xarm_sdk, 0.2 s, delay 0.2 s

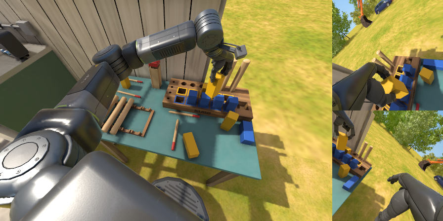R 419 -332 332, 17 5 -98, 95 25 18, 96, tips 15 -12 123, 23 106 124, 6 106 125, -10 40 67, -21 39 60. L 556 76 261, 0 -1 -100, -91 42 0, 40, tips 15 -18 124, 24 -73 125, 7 -73 125, -10 -43 56, -22 -42 51. Base. Head 31 50. Camera 91 38 601, 50 33 -80, 51 -86 -4
right.set_servo_cartesian([418.7, -332.3, 332.3, 169.9, -0.3, 104.7])
right.set_gripper_position(850)
right.move_thumb(15.1, -12.3, 123.0)
right.move_index(23.2, 105.6, 124.3)
right.move_middle(6.1, 106.3, 125.3)
right.move_ring(-9.9, 39.6, 66.6)
right.move_little(-21.4, 38.8, 59.9)
left.set_servo_cartesian([555.8, 76.2, 261.1, -179.9, -0.4, -114.7])
left.set_gripper_position(350)
left.move_thumb(15.3, -18.0, 124.5)
left.move_index(24.0, -72.5, 125.5)
left.move_middle(6.6, -72.7, 125.4)
left.move_ring(-10.5, -43.2, 55.6)
left.move_little(-22.1, -42.1, 50.8)
base.move(0.0, 0.0, 0.0)
head.move(30.6, 50.2)

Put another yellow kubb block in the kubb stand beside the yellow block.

right.set_servo_cartesian([418.9, -332.5, 332.1, 169.9, -0.2, 104.7])
right.move_thumb(14.9, -12.0, 123.1)
right.move_index(22.6, 105.6, 124.2)
right.move_middle(5.4, 106.3, 125.3)
right.move_ring(-10.3, 39.9, 66.6)
right.move_little(-21.2, 38.8, 59.8)
left.set_servo_cartesian([603.4, 150.1, 256.5, -179.9, -0.2, -96.8])
left.set_gripper_position(221)
left.move_thumb(17.2, -40.0, 119.8)
left.move_index(22.6, -60.8, 122.5)
left.move_middle(6.1, -61.0, 121.6)
left.move_ring(-10.7, -43.5, 55.5)
left.move_little(-21.7, -42.1, 50.7)
base.move(0.1, 0.0, 0.0)
